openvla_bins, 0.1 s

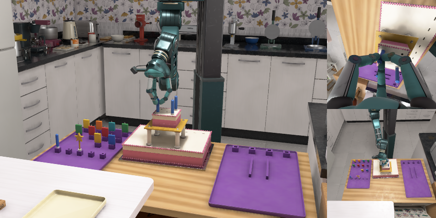R -21 -29 1518, 1 100 8, 61 -7 79, 5, tips 0 -13 150, 8 4 149, -9 5 150. Base. Camera 653, 1 -96 -29

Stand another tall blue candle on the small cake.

128 128 128 128 128 128 11 128 118 136 138 135 139 117 136 141 128 128 128
